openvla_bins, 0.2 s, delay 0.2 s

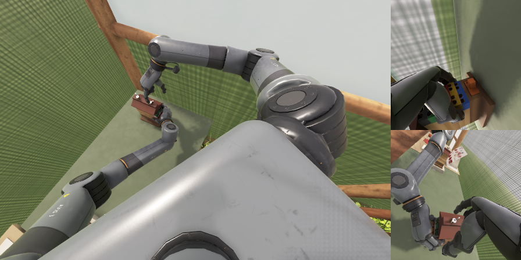R -197 -172 645, 0 42 91, -82 52 -24, 52, tips 17 0 124, 28 93 125, 6 44 75, -13 40 67. L -221 -92 777, -80 -14 58, -43 82 -38, 51, tips 10 -11 123, 26 -77 125, 6 -80 124, -15 -78 121. Base. Camera 728, 0 -42 -91

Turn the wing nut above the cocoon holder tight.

123 127 130 128 123 117 138 128 128 128 128 128 128 128 128 128 128 128 128 128 128 128 128 128 128 95 128 128 128 128 128 128 128 128 128 128 128 128 128 128 128
